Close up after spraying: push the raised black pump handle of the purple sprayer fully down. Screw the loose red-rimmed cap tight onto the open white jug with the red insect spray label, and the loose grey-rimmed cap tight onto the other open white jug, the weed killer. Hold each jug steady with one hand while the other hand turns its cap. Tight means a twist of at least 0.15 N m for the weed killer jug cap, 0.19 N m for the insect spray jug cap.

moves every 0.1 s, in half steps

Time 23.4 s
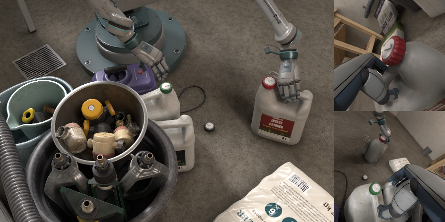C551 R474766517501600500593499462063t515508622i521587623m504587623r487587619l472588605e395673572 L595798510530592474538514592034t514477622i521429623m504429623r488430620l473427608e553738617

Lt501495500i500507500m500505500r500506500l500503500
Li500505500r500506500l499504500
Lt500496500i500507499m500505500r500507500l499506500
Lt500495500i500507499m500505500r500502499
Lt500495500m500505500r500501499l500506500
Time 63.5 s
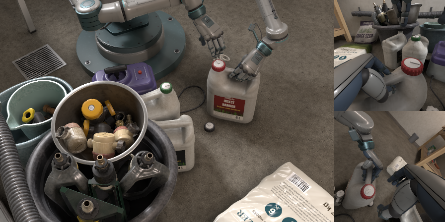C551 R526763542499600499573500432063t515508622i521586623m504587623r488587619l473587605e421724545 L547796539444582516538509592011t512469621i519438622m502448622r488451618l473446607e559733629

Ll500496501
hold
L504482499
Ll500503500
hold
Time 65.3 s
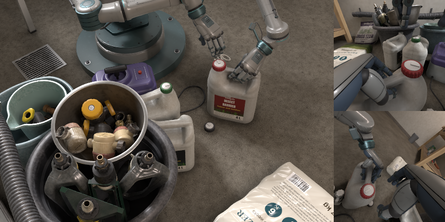C551 R526762542499600499573500432063t515508622i521586623m504587623r488587619l473587605e421724545 L547795539444581515538509592033t512478621i518428623m500433623r487438619l472433608e559733629

Lt504504500i502497500m503492499l501491499
R500500500 Lt502499501r501496500l500494499
Lt500497501i501501500
Lr500497500
hold
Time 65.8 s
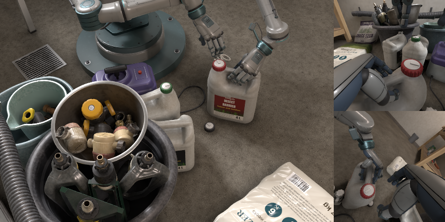C551 R526763542499600499573500432063t515508622i521586623m504587623r488587619l473587605e421724545 L547796539444581516538509592041t515480622i521425623m503425622r488424620l472423607e559733629

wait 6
L500502500
L502506500
hold
hold
hold
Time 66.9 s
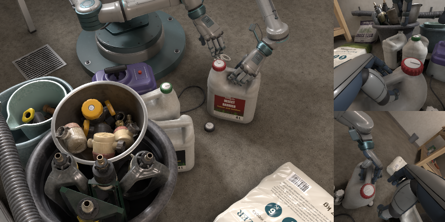C551 R526762542499600499573500432063t515508622i521586623m504587623r488587619l473587605e421724545 L547796539444581516538509592041t515480622i521425623m503425622r488424620l472423607e559734629

R492504483500506500500 L502494502499500496500
R484508465500512500500 L504486501496500491500
R476510448500516500500 L502488500488498474500
R473512440500518500500e477510491 L497496503480494457500
R473512440500518498500 L493498504476494448500
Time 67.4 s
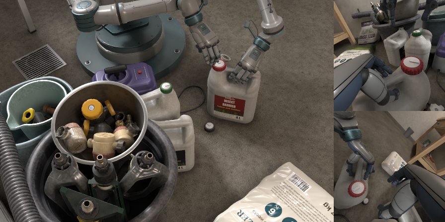C551 R521765531499600499565500424063t515508622i521586623m504587623r488587619l473587605e417724543 L548795539460591508538509592041t515480622i521425623m503425622r488424620l472423607e560729636

R476512448502516498500 L495500503476494446500
R481508459500512500500 L494500501476494446500
R488506472500508500500 L492502502474494448500
R493504485500506500500 L492502502478494456500
R497502495 L496502501484496465500
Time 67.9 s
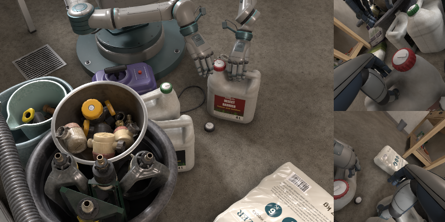C551 R516767522500600500557500418063t515508622i521586623m504587623r488587619l473587605e414725542 L548796539506599485537512592041t515480622i521425623m503425622r488424620l472423607e561721648

L498502500485498469500
L496504501487498470500
L494502501488498474500
L498500500492498483500
L502500500496498493500
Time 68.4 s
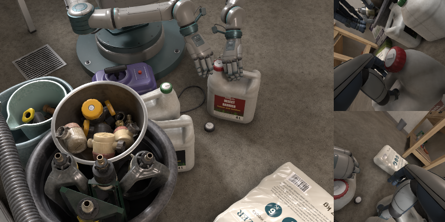C551 R516767522500600500557500418063t515508622i521586623m504587623r488587619l473587605e414725542 L548796539529592475538513592041t515480622i521425623m503425622r488424620l472423607e560718649

hold
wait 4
R500502500
hold
hold
hold
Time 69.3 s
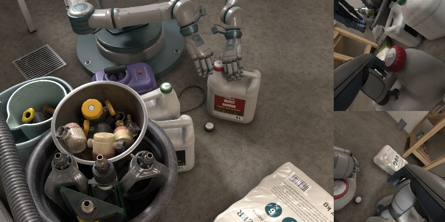C551 R516767522500600500557500418063t515508622i521586623m504587623r488587619l473587605e414725542 L548796539530592475538513592041t515480622i521425623m503425622r488424620l472423607e561718649

L508502492498500500500
L517506486
L518512488
L510514492
hold
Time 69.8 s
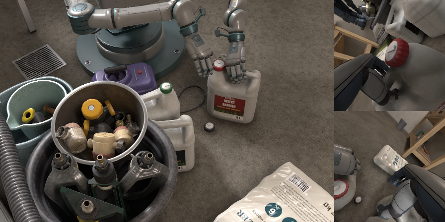C551 R516767522500600500557500418063t515508622i521586623m504587623r488587619l473587605e414725542 L551798536530592474538514592041t515480622i521425623m503425622r488424620l472423607e560718646

hold
L500502500
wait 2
Rt500502500i500499500r500498500l500498501 Lt501495500i500505500m501504501r500506500l500506500
Rt500508499i500497500m500498500
Rt500502500i500498500m500497500 Lt501495500i500506500m500504500r500506500l500506500
